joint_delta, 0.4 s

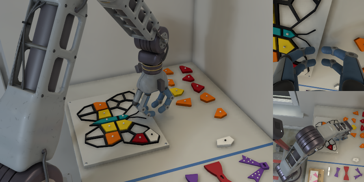R joints -40 27 111 0 43 25, 702 328 837, -1 0 -100, 96 26 -1, 14, tips 18 -15 131, 18 15 131, -18 15 130, -18 -15 130. Torso joints 298. Base. Camera 411 -519 1468, 23 82 -52, 95 -30 -5

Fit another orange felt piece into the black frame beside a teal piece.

R542603313496580466501t500500500i500500500m500500500r500500500
